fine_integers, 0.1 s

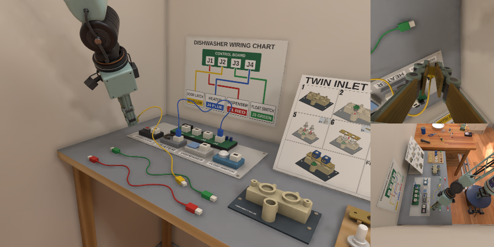R 947 358 98, 47 27 -84, 34 82 46, 15. Base. Camera 379 -294 379, 76 56 -33, 60 -80 3
94746,35826,9798,6308,25939,5502,1547,0,0,0

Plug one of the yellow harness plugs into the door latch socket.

97104,34728,9898,4127,25286,3593,0,5,-19,0
